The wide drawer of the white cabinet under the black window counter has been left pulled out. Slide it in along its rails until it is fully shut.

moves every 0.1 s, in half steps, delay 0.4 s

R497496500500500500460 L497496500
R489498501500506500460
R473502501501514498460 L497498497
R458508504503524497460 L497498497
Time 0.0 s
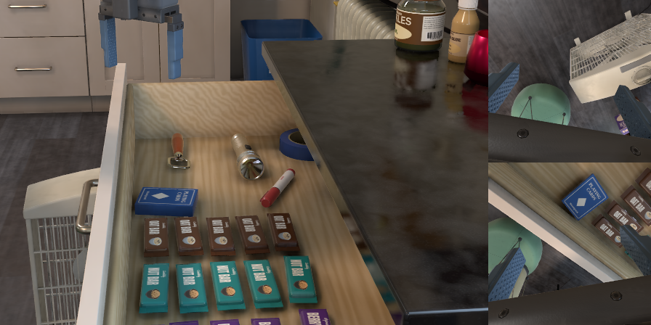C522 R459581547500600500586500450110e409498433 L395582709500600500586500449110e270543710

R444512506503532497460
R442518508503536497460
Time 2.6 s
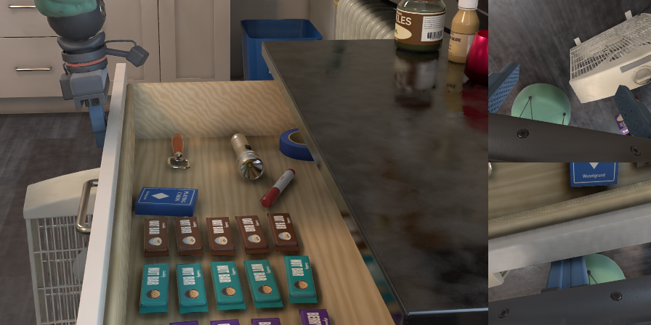C522 R442614553514599502511500401000e416489448 L395582708500600500586500449110e270543710

R595498510503500471500
R595498510503500471500
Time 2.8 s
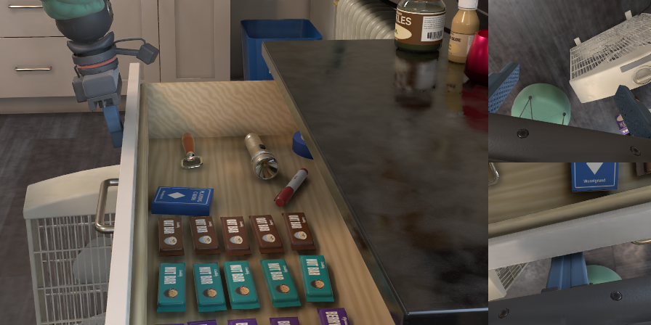C522 R451614554522597502511500401000e417489449 L395582708500600500586500449110e270543710

R598496510503500471500
R598496510503500471500e545536518
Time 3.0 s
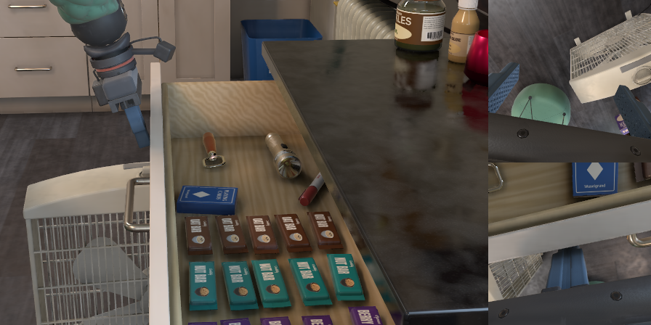C522 R461614555531595504511500401000e419490451 L395582709500600500586500449110e270543710

R598496510503500471500e546542516
R598498510503500471500e547552512
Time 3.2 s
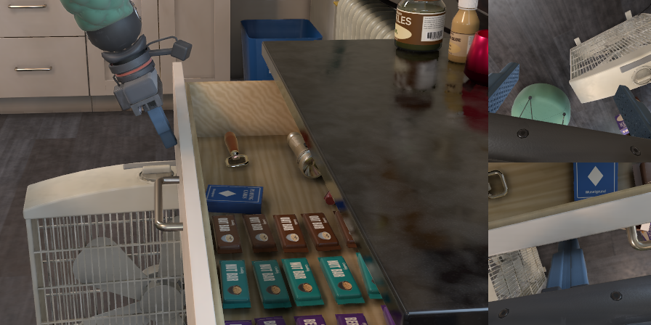C522 R471615556541591504511500401000e422492452 L395582708500600500586500449110e270543710

R593498509503500474500e545556511
R583496508503500477500e542554508
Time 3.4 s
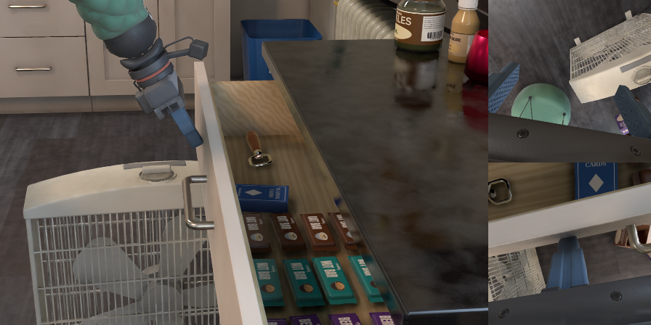C522 R482615558550587505511500401000e425495453 L395582708500600500586500449110e270543710

R571496508502500481500e538548507
R557496505502500488500e532540511
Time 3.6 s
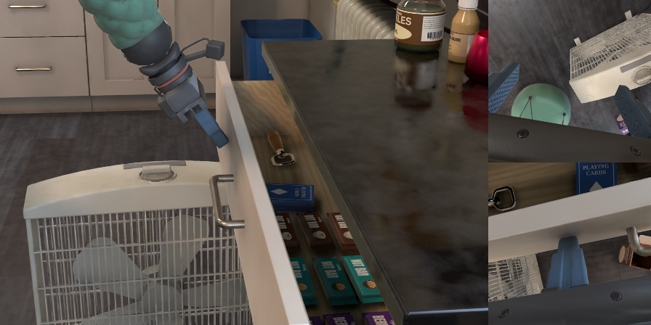C522 R493615559558581506511500401000e429498454 L395582708500600500586500449110e270543710

R545496505
R536494503
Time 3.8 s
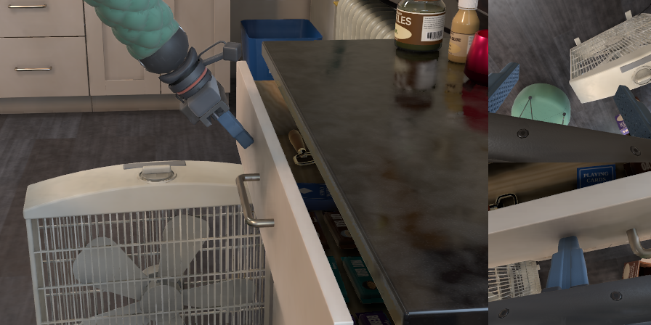C522 R503615560565575507511500401000e432502455 L395582708500600500586500449110e270543710

R526496503
R520496501
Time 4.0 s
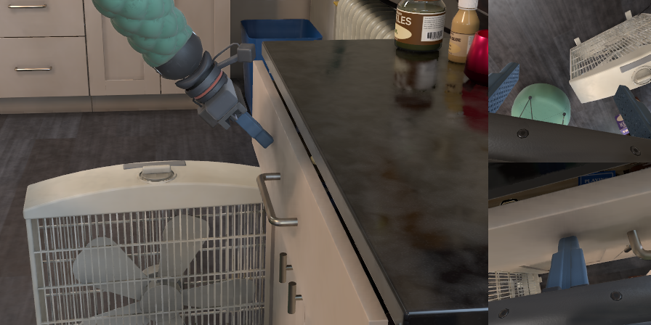C522 R510615561570571507511500401000e435506455 L396582708500600500586500449110e270543710

R514496501
hold
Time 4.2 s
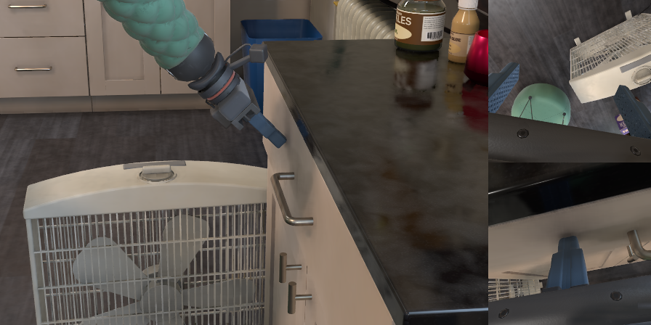C522 R515615561570571507510500401000e437508456 L395582708500600500586500449110e269543710

hold
R487494497
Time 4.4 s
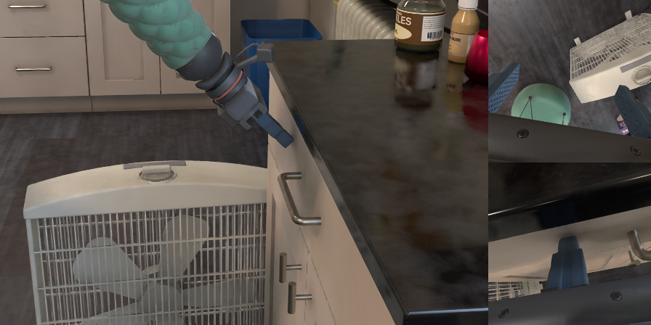C522 R517615561570571507510500401000e438509456 L395582708500600500586500449110e269543710

R455490495501500496540
R418482490500500497540e481476492
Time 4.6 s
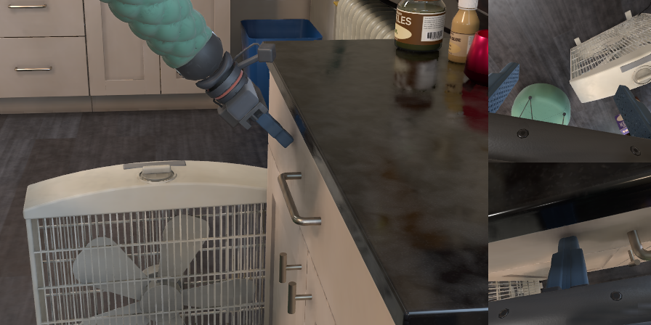C522 R517615561569572507511500401000e438510456 L395582708500600500586500449110e270543710

R399464488500500497540e471462492
R399452488500500500540e466458491
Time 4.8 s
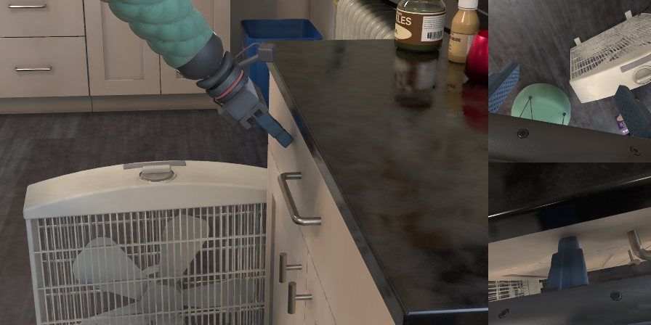C522 R517615561569572507510500401000e438510457 L395582708500600500586500449110e270543710

R415450491500500500540e468464492
R439458492500500500540
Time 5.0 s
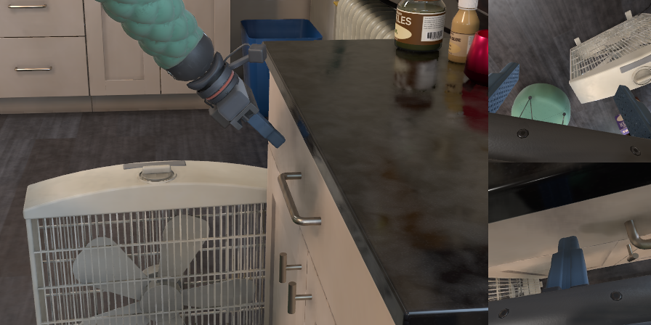C522 R512615561570571508510500401003e437508455 L396583709499600500586500449110e270543710

R460466496499500502534
R481478498
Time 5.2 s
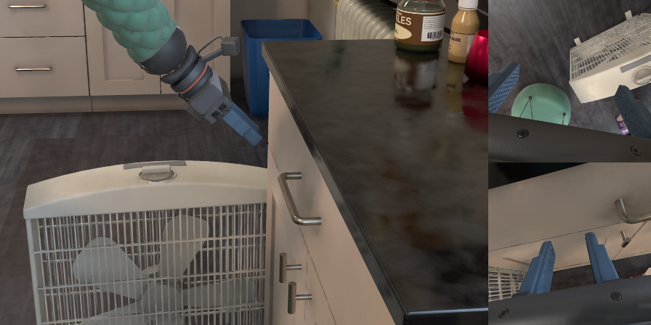C522 R501611560571570508511500401047e432503454 L395582708500600500586500449110e269543710

R493490499500500500500
hold
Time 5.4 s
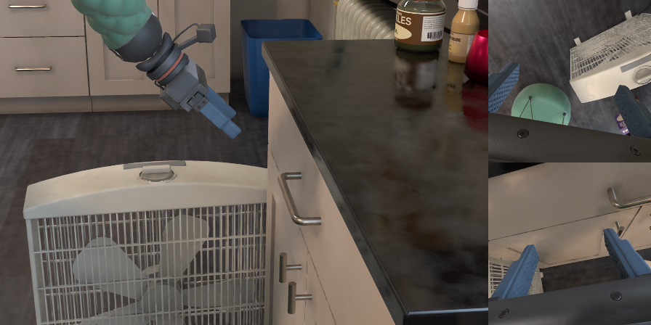C522 R492606559571570508511500401086e427498452 L395582708500600500586500449110e269543711

R497496497
hold
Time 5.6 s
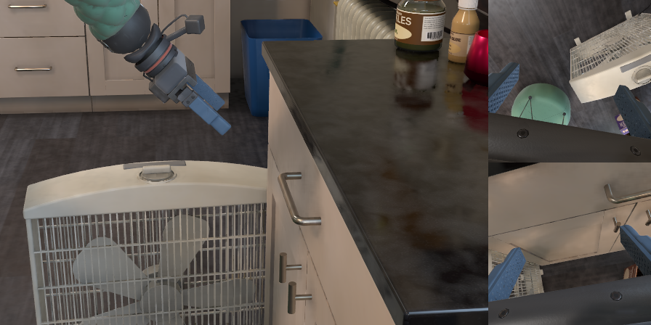C522 R489603559570571507511500401110e424495451 L395582708500600500586500449110e270543710

hold
hold
hold
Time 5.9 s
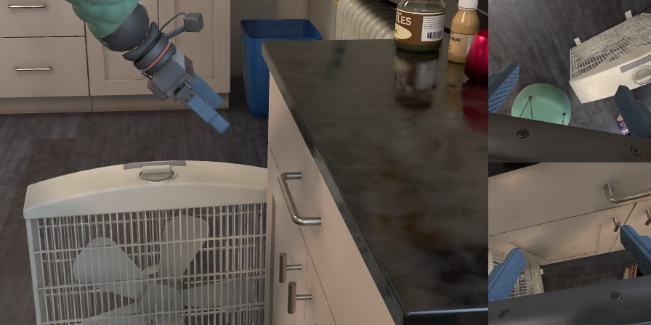C522 R489603559570571507511500401110e423495451 L396582708500600500586500449110e270543710

hold
hold
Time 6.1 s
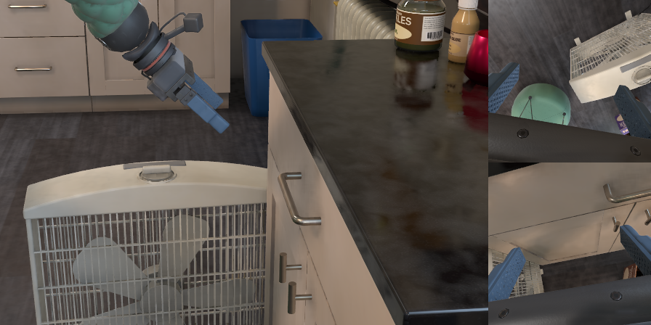C522 R489603558570571507511500401110e423494451 L395582708500600500586500449110e270543710

hold
hold
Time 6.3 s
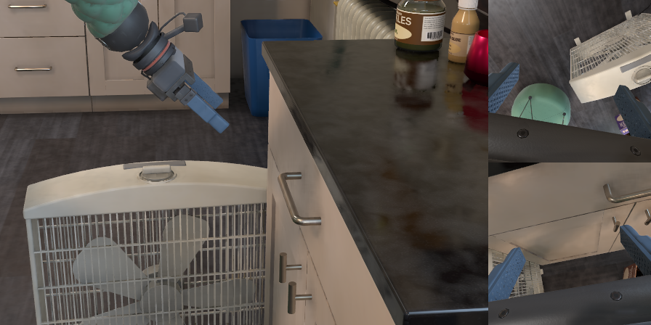C522 R489603558570571507511500401110e423494451 L395582708500600500586500449110e270543710

hold
hold
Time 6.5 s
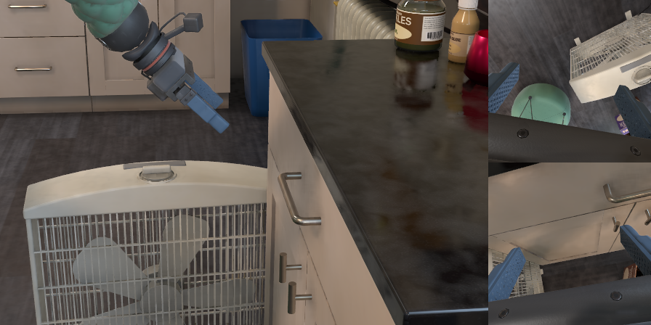C522 R489603558570571507511500401110e423494451 L395582708500600500586500449110e270543710

hold
hold
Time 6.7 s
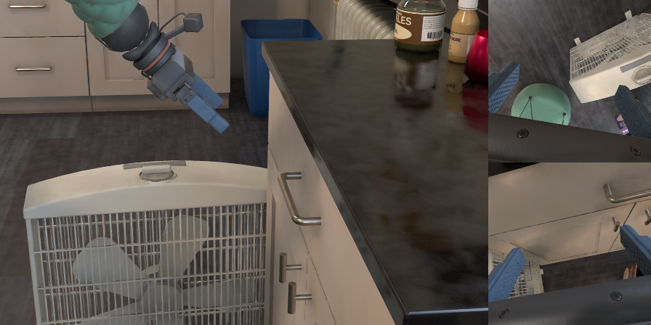C522 R489603558570571507511500401110e423494451 L395582708500600500586500449110e270543710

done
